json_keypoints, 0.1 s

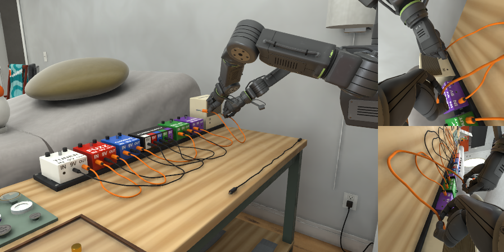R 638 -105 844, 61 -22 -77, 33 94 -1, 0, tips 14 31 91, 16 45 92, 6 37 55, -8 36 49, -18 35 44. L 656 30 887, 61 22 -76, -34 94 0, 0, tips 15 -31 91, 16 -46 92, 5 -38 54, -8 -35 49, -18 -34 44. Base. Camera -18 1044 1135, 59 -77 -25, -79 -61 -1
{"right": {"points": [565.9, -78.4, 935.7, 635.2, -114.1, 843.9, 641.8, -95.2, 843.7], "thumb": [14.4, 30.9, 90.6], "index": [16.0, 45.5, 91.9], "middle": [5.6, 37.4, 54.6], "ring": [-8.0, 35.7, 48.8], "little": [-18.2, 34.9, 43.9]}, "left": {"points": [583.3, 3.6, 978.8, 652.7, 39.5, 887.3, 659.6, 20.7, 887.3], "thumb": [14.9, -31.0, 90.5], "index": [16.1, -45.6, 92.0], "middle": [5.4, -37.5, 54.4], "ring": [-8.2, -35.5, 48.7], "little": [-18.3, -34.1, 44.2]}, "base": [0.0, 0.0, 0.000]}

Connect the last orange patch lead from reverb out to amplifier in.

{"right": {"points": [571.3, -84.9, 916.3, 646.4, -105.8, 824.6, 649.2, -85.9, 824.5], "thumb": [15.2, 34.7, 88.4], "index": [16.3, 42.0, 90.2], "middle": [5.6, 37.4, 55.0], "ring": [-8.1, 35.7, 48.7], "little": [-18.0, 35.0, 43.9]}, "left": {"points": [591.0, 10.9, 967.4, 666.1, 31.6, 875.5, 668.9, 11.8, 875.6], "thumb": [14.9, -35.1, 88.6], "index": [16.8, -40.7, 89.2], "middle": [5.4, -37.5, 54.6], "ring": [-8.3, -35.5, 49.1], "little": [-17.9, -34.1, 44.8]}, "base": [-0.1, 0.1, 0.000]}
